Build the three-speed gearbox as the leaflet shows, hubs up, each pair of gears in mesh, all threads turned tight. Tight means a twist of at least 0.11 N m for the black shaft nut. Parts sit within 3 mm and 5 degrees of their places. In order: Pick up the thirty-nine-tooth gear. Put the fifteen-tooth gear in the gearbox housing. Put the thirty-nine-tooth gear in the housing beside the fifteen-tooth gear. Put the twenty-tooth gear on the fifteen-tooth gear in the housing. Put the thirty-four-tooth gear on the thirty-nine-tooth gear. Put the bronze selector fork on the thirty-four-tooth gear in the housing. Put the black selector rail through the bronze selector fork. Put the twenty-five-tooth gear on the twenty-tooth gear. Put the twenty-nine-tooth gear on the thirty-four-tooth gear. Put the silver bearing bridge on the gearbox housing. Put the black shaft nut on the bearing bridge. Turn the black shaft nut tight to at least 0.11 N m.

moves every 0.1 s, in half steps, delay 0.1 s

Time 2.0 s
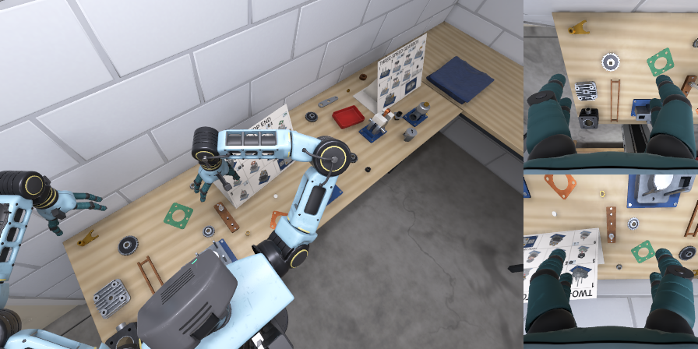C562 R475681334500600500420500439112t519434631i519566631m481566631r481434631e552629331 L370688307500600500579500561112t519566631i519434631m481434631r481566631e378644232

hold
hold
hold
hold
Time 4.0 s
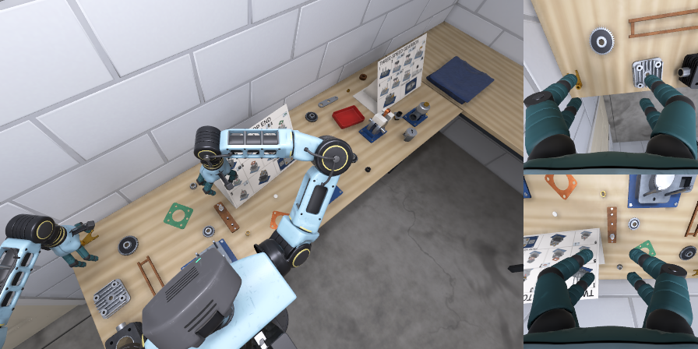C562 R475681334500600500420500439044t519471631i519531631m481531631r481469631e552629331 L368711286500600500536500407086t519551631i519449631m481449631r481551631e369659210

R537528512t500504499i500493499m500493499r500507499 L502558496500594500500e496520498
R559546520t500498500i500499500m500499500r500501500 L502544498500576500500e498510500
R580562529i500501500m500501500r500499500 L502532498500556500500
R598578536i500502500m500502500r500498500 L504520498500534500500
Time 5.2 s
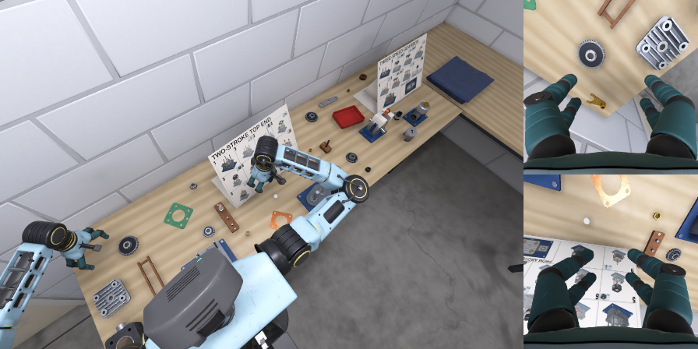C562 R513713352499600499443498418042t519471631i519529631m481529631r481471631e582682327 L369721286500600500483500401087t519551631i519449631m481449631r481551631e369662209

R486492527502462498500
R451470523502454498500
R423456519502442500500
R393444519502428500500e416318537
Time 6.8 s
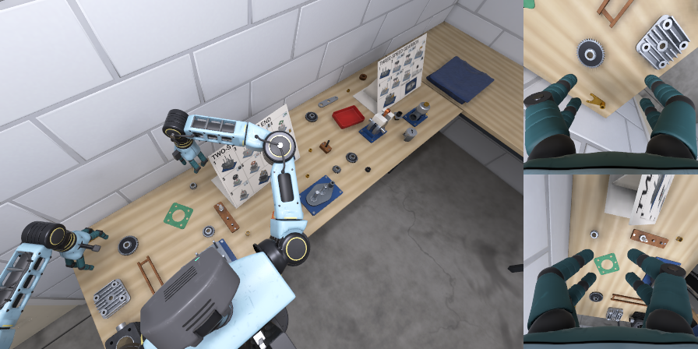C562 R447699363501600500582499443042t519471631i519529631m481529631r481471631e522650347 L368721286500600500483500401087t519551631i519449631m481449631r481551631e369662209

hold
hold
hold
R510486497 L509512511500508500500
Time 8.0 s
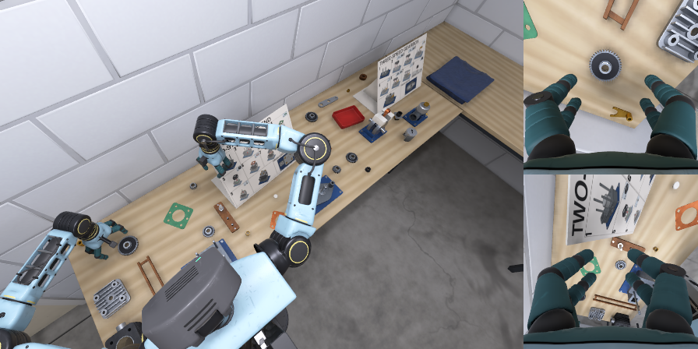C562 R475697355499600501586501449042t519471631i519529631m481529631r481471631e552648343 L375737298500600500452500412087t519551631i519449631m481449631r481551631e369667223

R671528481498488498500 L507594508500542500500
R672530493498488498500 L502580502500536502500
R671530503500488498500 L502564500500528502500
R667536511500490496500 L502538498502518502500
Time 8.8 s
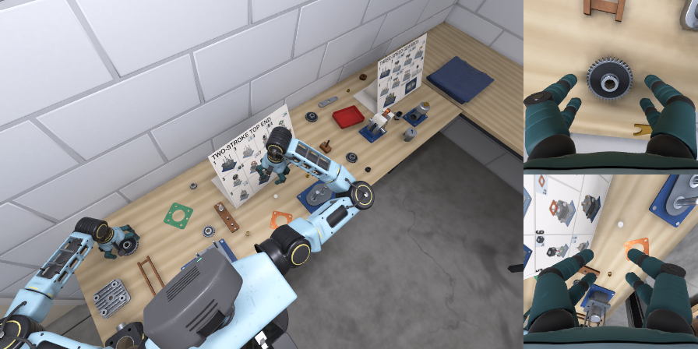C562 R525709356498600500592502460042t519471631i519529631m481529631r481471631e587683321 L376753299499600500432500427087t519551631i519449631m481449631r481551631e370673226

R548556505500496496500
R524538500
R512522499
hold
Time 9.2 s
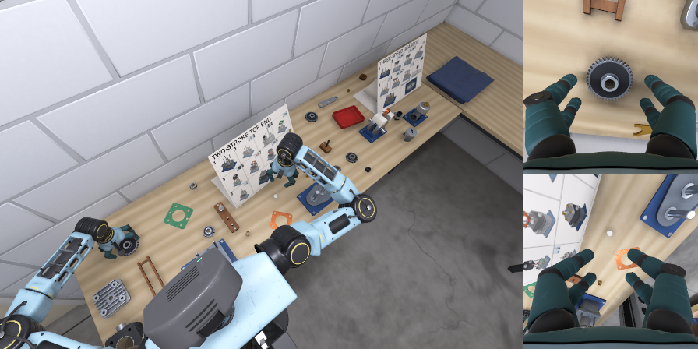C562 R531716357499600500592501461042t519471631i519529631m481529631r481471631e589688315 L376753299499600500432500427087t519551631i519449631m481449631r481551631e370673227

hold
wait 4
R500496496 L500498496
hold
hold
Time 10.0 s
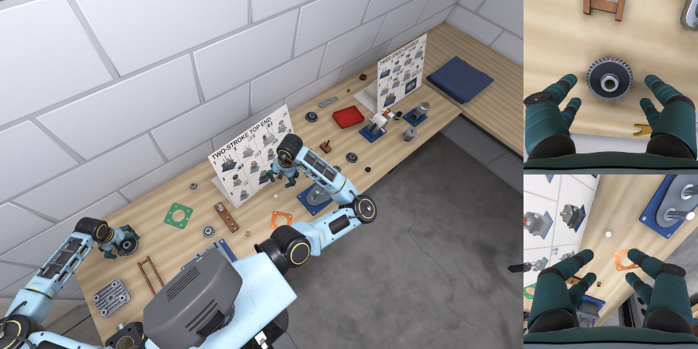C562 R531716357500600500592500461042t519471631i519529631m481529631r481471631e589688315 L376753299499600500432500427087t519551631i519449631m481449631r481551631e369673226

hold
hold
L500516500500500498500
L500532502
L500546502
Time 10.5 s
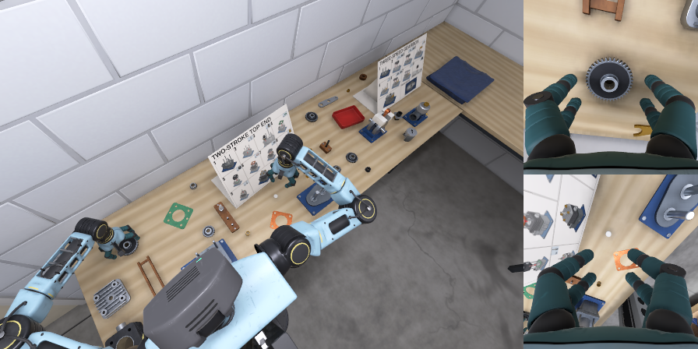C562 R531716357500600500592500461042t519471631i519529631m481529631r481471631e589688315 L376755299500600500432500427087t519551631i519449631m481449631r481551631e370674227

L502548500
L502540498
L502530498
L500518498
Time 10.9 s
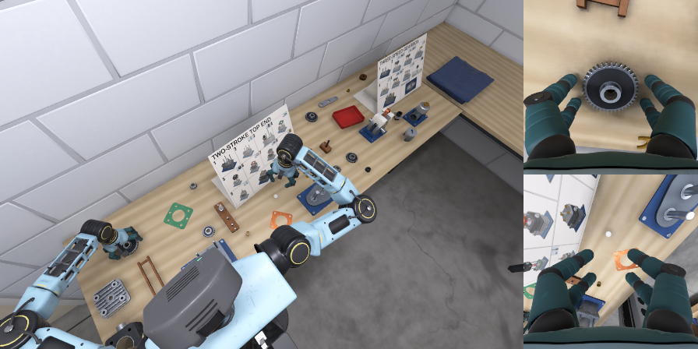C562 R531716357500600500592500461042t519471631i519529631m481529631r481471631e589688315 L376762299500600500432500427087t519551631i519449631m481449631r481551631e370677229

Le503498508
Re502498500
Lt500495500i500505500m500505500r500495500
Lt500489500i500511500m500511500r500489500
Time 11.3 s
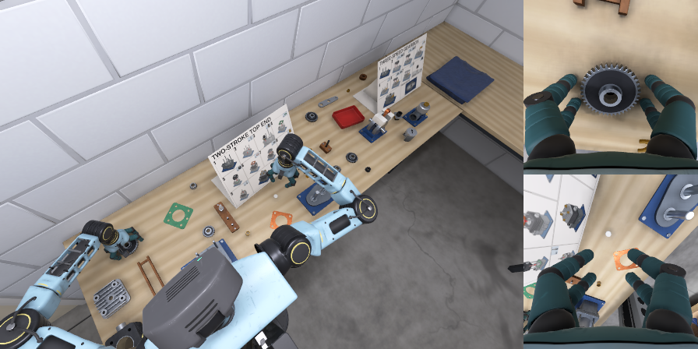C562 R531716357500600500592500461042t519471631i519529631m481529631r481471631e590688315 L376763299500600500432500427086t519551631i519449631m481449631r481551631e370678229

Lt500488500i500512500m500512500r500488500
Lt500488500i500512500m500512500r500488500
Lt500495500i500507500m500507500r500493500
Lt500487499i500521498m500522498r500479498
Lt500477496i500535493m500536493r500465493
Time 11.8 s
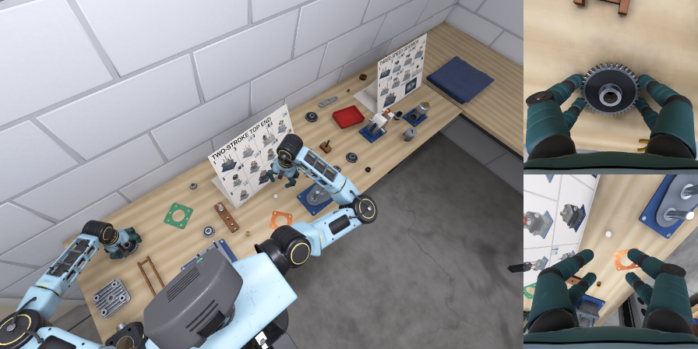C562 R531716357500600500592500461042t519471631i519529631m481529631r481471631e590688315 L376763299500600500432500427069t519542631i519457631m481457631r481543631e370678229

Lt500475496i500538492m500539492r500462492
hold
L500498496t499478497e500494502
L500492496m500537492e500490504
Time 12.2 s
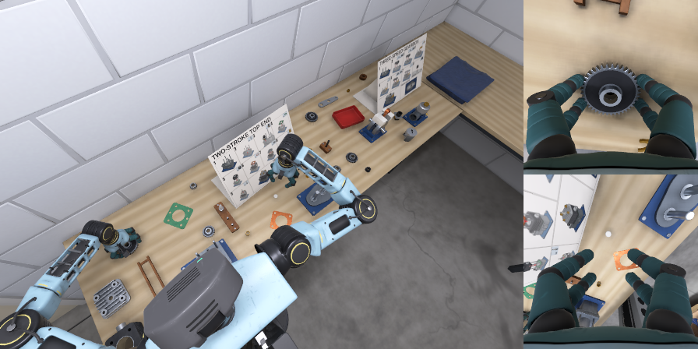C562 R531716357500600500592500461042t519471631i519529631m481529631r481471631e590688315 L376763299500600500432500427065t520540630i519459631m481458631r481542631e370678229

L500484498t499479497i500536492m500536492r500464492
L500476498
L500468498
L502468498
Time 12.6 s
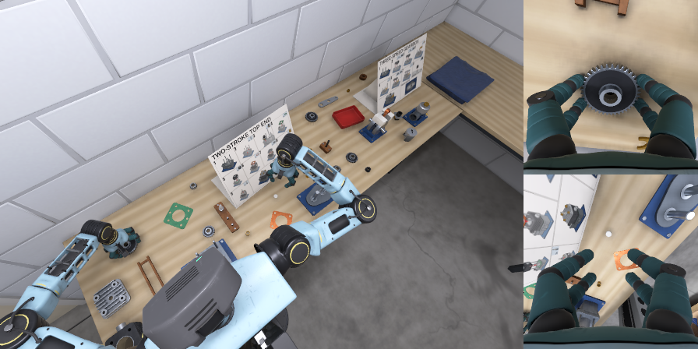C562 R531716357500600500592500461042t519471631i519529631m481529631r481471631e590688315 L376760299500600500432500427065t520540630i519459631m481458631r481542631e370676228

L502472498i500535492r500465492
hold
hold
hold
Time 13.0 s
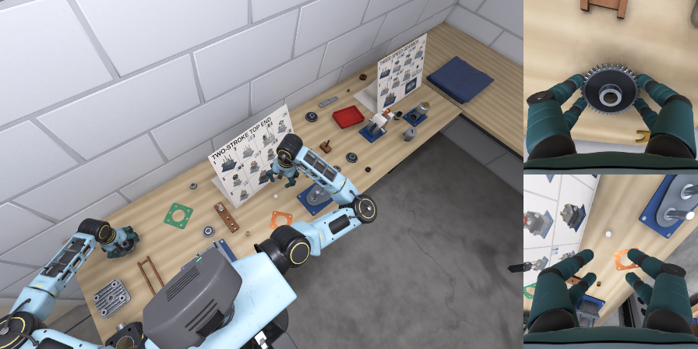C562 R531716357500600500592500461042t519471631i519529631m481529631r481471631e590688315 L376757299500600500432500427065t520540630i519459631m481458631r481542631e370675228

L500496498
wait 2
R500500496
R496502496500500502500
R488504495498500504500e493508508 Li501535493m501535493r501465493
R478508493496500506500e489516513
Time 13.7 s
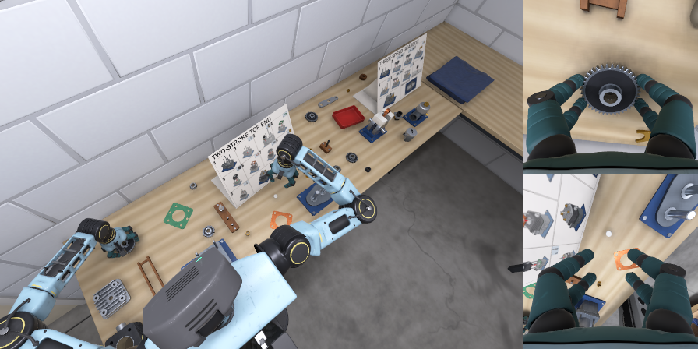C562 R530716357499600499592501461042t519471631i519529631m481529631r481471631e589688315 L376757299500600500432500427065t520540630i519459631m481458631r481542631e370675228

R469510492497500508500e487516515
R459512491495500510500e483518519 Li501535492m501535492r501465492
R451512487495500512500e477520523 Li501535492m501536492r501465492
R441510484493500512500e476524528 Li501535492m501536492r501465492
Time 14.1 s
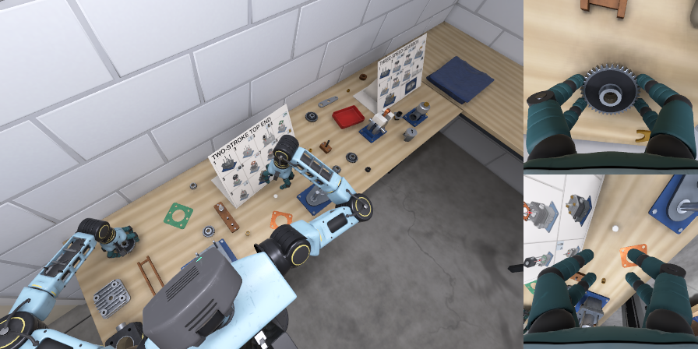C562 R524718356494600497592504461042t519471631i519529631m481529631r481471631e587691318 L376757299500600500432500427065t520540630i519459631m481458631r481542631e370675228

R433510482493498514500e470524532 Li501535493m501535493r501465493
R426508479493496514500e464520536 Li501535493m501535493r501465493
R420506477493496512500e463516540 Li501535493m501535493r501465493
R416504473493494512500e457514543 Li501535492m501535492r501465492
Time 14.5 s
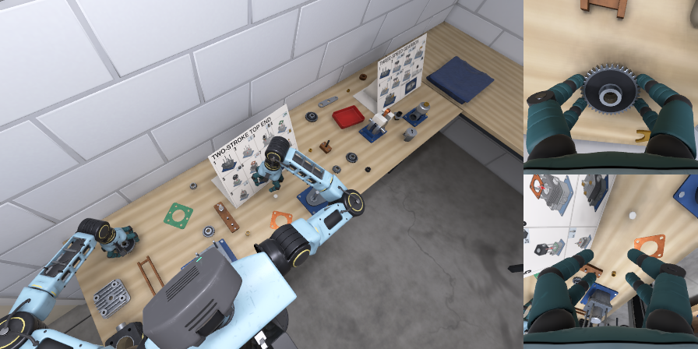C562 R513720353488599492592509462042t519471631i519529631m481529631r481471631e582695324 L376757299500600500432500427065t520540630i519459631m481458631r481542631e370675228

R416500469495494510500e455510545 Li501535492m501535492r501465492
R416498467495494508500e451504547 Li502535492m502535492r502465492
R420494467496494506500e449496549 Li502535493m502535493r502465493
R424492467498494502500e449488549 Li502535493m502535493r502465493
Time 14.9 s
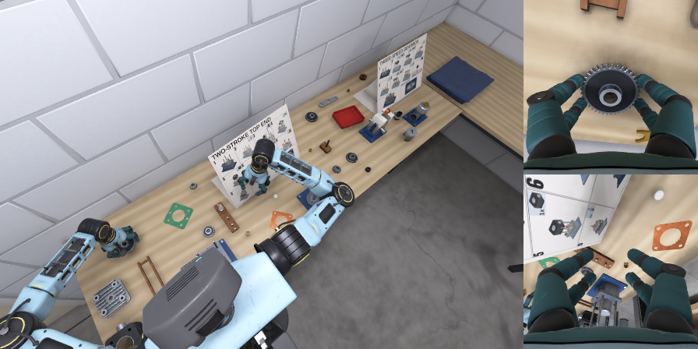C562 R499720348484598489593511465042t519471631i519529631m481529631r481471631e575695331 L376757299500600500432500427065t520540630i519459631m481458631r481542631e370675228

R432492466500494500500e451480547 Li502535493m502535493r502465493
R440492468502494496500e453472545 Li502535492m502535492r502465492
R450492471504496494500e459464541 Li502535492m502535492r502465492
R460492474505500492500e462458536 Li502535492m502535492r502465492
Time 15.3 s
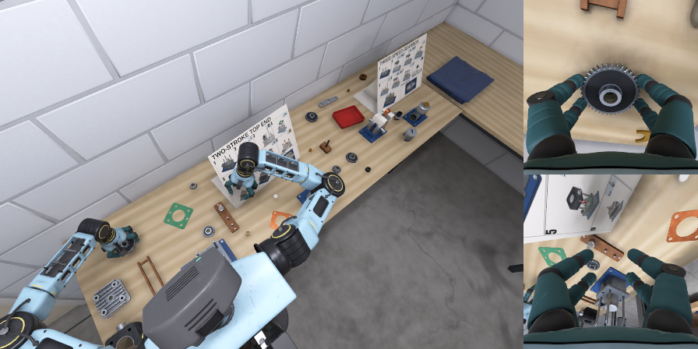C562 R489719344487598489594509468042t519471631i519529631m481529631r481471631e567692338 L375757299500600500432500427065t520540630i519459631m481458631r481542631e370675228

R471494480507502492500e468454530 Li502535493m502535493r502465493
R479496485507504490500e474454526 Li502535493m502535493r502465493
R485498489509504489500e477454522 Li502535493m502535493r502465493
R492498495509506489500e481454517 Li502535492m502535492r502465492
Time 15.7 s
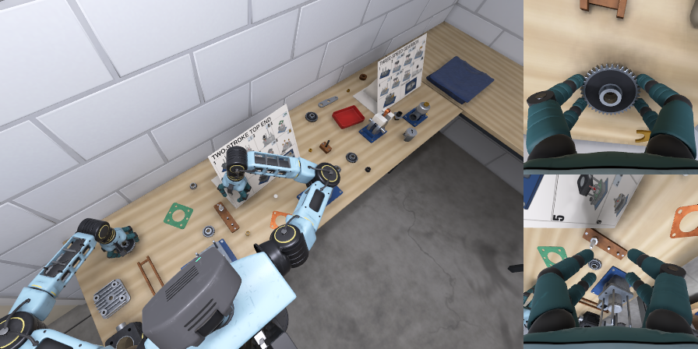C562 R484719341492599493594505467042t519471631i519529631m481529631r481471631e562684343 L375757299500600500432500427065t520540630i519459631m481458631r481542631e370675228

R498498496509506489500e485458513 Li502535492m502535492r502465492
R502498500507508492500e489462509 Lt498479497i502535492m502535492r502465492
R504498500505508492500e490470507 Li502535493m502535493r502465493
R504498502506506494500e492472507 Li502535493m502535493r502465493
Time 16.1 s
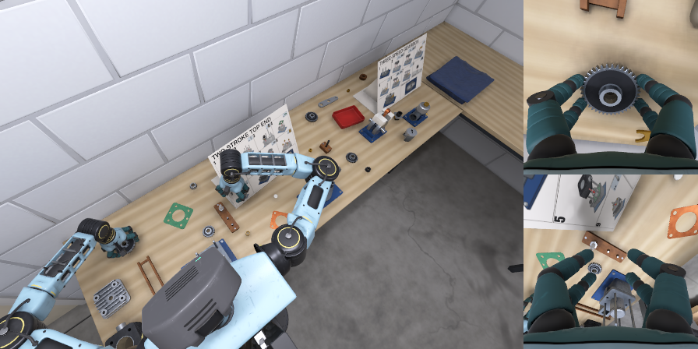C562 R484719341498600498593501464042t519471631i519529631m481529631r481471631e561678345 L375757299500600500432500427065t519540630i519459631m481458631r481542631e370675228

R504498502504504496500 Li502535493m502535493r502465493
R504498502504504498500 Li502535492m502535492r502464492
R504498500 Li502535492m502536492r502464492
Li502535492m502536492r502464492
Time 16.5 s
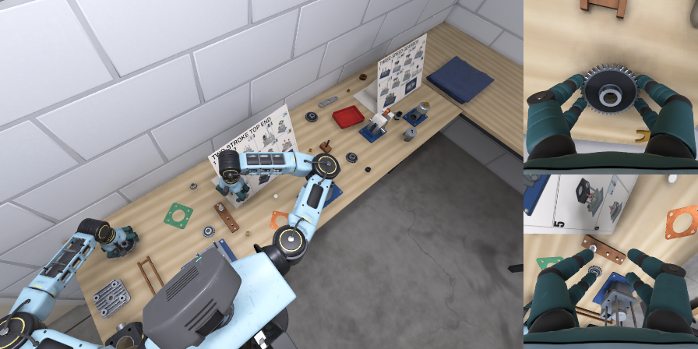C562 R484718342500600500592500462042t519471631i519529631m481529631r481471631e560676345 L375757299500600500432500427065t519540630i519459631m481458631r481542631e370675227

Li502535492m502536492r502464492
Li502535492m502536492r502464492
Li502535492m502536492r502464492
Li502535492m502536492r502464492
R498500498 Li503535492m503536492r502464492
R484502493 L502484498500510500500i503535492m503536492r503464492
R465506488 L502470498500522500500i503535492m503536492r503464492
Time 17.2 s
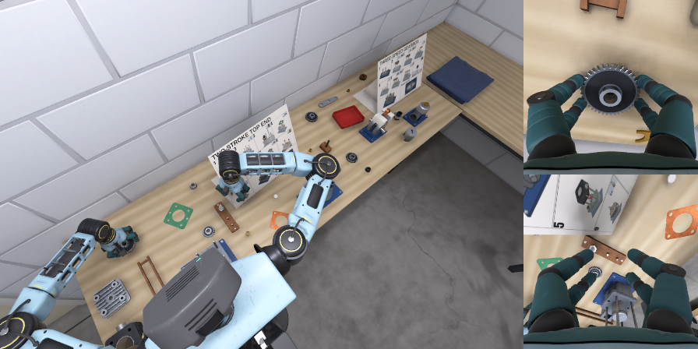C562 R484719342500600500592500461042t519471631i519529631m481529631r481471631e560676345 L376757299500600500431500427065t519540630i519459631m481458631r481542631e370675227

R439510480 L500452496500536500500i503535492m503536492r503464492
R414516473500500500500 L498436496500550500500i503535492m503536492r503464492e497474488
R390522469 L495418492500564500500i503535492m503536492r503464492e499466484
R372526468 L491406489502576500500i503535492m503536492r503464492e499460480
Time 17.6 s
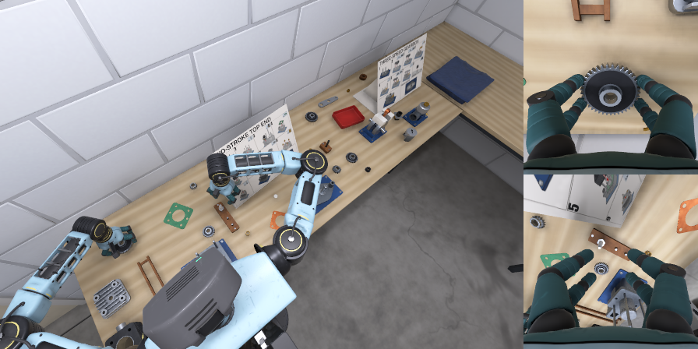C562 R472721339500600500592500461042t519471631i519529631m481529631r481471631e546677350 L375748299500600500416500446065t519540630i519459631m481458631r481542631e369671225

R367530483 L487404479500582500500i503535492m503536492r503464492
R368528504e368508502 L480406471500582500500i503535492m503536492r503464492
R380528538 L471420458500580500500i503535492m503536492r503464492
R392530569 L465434448500578500500i503535492m503536492r503464492
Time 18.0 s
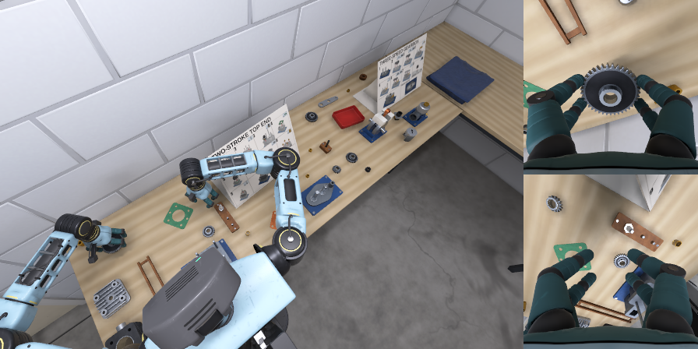C562 R451726339501600499592499461042t519471631i519529631m481529631r481471631e525679351 L372734295500600500401500488065t519540630i519459631m481458631r481542631e369666219

R408538594 L456444441500578500500i503535492m503536492r503464492
R421546607502500502500 L452448435500580500500i503535492m503536492r503464492
R436562602 L454452437500576500500i503535492m503536492r503464492
R452578587502500502500 L458456443500568500500i503535492m503536492r503464492
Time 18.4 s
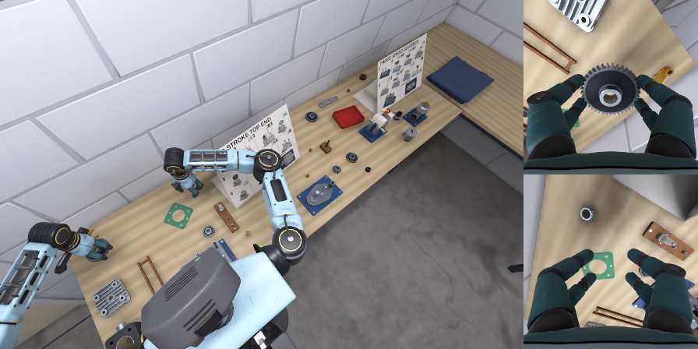C562 R436733354501600499592498462042t519471631i519529631m481529631r481471631e512681349 L364726285501600501405501531065t519540630i519459631m481458631r481542631e368665208

R468590564 L469464454500554502500i503535492m503536492r503464492
R481596545 L478472465500540502500i503535492m503536492r503464492
R492586529 L486482477498526502500i503535492m503536492r503464492
R499570516 Li503535492m503536492r503464492
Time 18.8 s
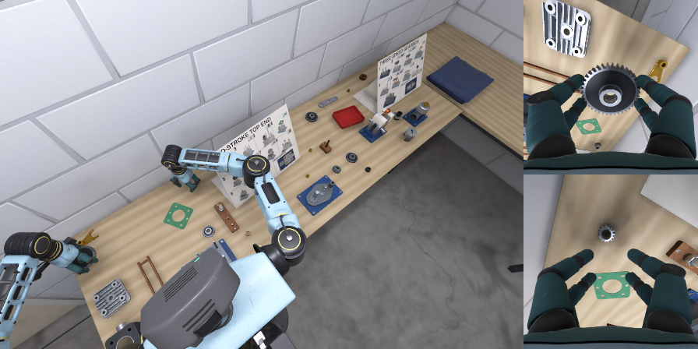C562 R431747362501600499592498462042t519471631i519529631m481529631r481471631e506686346 L359722279500600501416500555065t519540630i519459631m481458631r481542631e369666203

R503546508 Li503535492m503536492r503464492
L502494498i503535492m503536492r503464492
Li503535492m503536492r503464492
Li503535492m503536492r503464492
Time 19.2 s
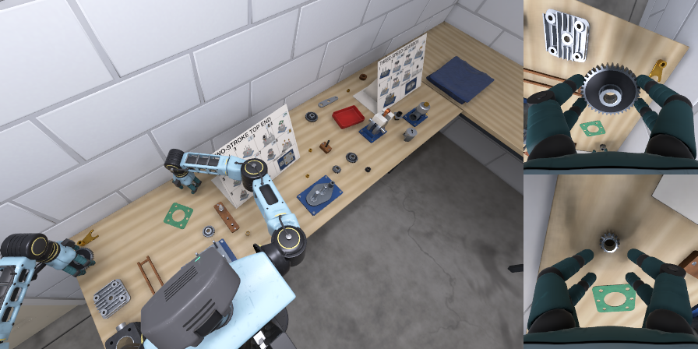C562 R431753364501600500592499462042t519471631i519529631m481529631r481471631e505688345 L359721279500600500418500557065t519540630i519459631m481458631r481542631e369666202

L504496500i503535492m503535492r503464492
Li503535492m503535492r503464492
Li503535492m503535492r503464492
Li503535492m503535492r503464492
L506496500i503535492m503535492r503464492
R506498500 Li503535492m503535492r503464492
L506494502i503535492m503535492r503464492
Li503535492m503535492r503464492
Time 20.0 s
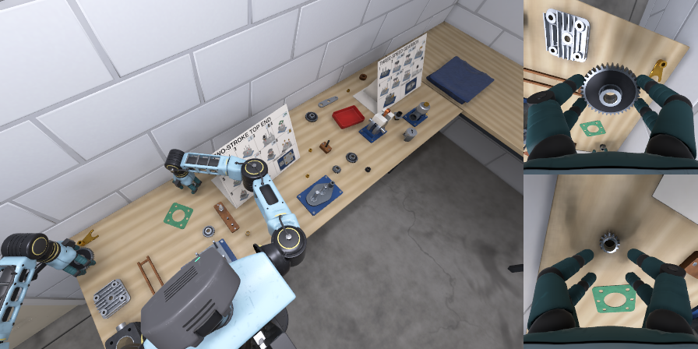C562 R432753364500600500592500462042t519471631i519529631m481529631r481471631e506688345 L359721279500600500417500556065t519540630i519459631m481458631r481542631e369666202

Li503535492m503535492r503464492
L504496500i503535492m503535492r503464492
Li503535492m503535492r503464492
Li503535492m503535492r503464492
R504506500 Li503535492m503535492r503464492
R502520502 Li503535492m503535492r503464492
